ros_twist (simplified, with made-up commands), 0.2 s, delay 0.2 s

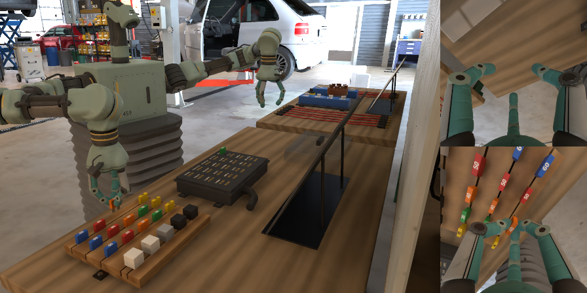R 451 -308 936, 0 0 -100, -97 -24 0, 2, tips 0 -12 145, 4 6 144, -5 6 144. L 360 440 1041, 0 0 -100, 24 -97 0, 71, tips 0 43 146, 37 -22 146, -37 -22 146. Base. Camera 1135 -645 1334, -65 68 -34, 72 69 -1

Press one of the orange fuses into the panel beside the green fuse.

right_twist: {linear: {x: -0.031, y: 0.226, z: 0.020}, angular: {x: 0.00, y: 0.00, z: 0.00}}
right_gripper: {position: 0.049}
right_thumb: {thumb_x: 0.000, thumb_y: 0.000, thumb_z: 0.000}
right_index: {index_x: 0.000, index_y: 0.000, index_z: 0.000}
right_middle: {middle_x: 0.000, middle_y: 0.000, middle_z: 0.000}
left_twist: {linear: {x: 0.001, y: 0.002, z: -0.001}, angular: {x: 0.00, y: 0.00, z: 0.00}}
left_gripper: {position: 0.071}
left_thumb: {thumb_x: 0.000, thumb_y: 0.000, thumb_z: 0.000}
left_index: {index_x: 0.000, index_y: 0.000, index_z: 0.000}
left_middle: {middle_x: 0.000, middle_y: 0.000, middle_z: 0.000}
cmd_vel: {linear: {x: 0.000, y: 0.000}, angular: {z: 0.00}}
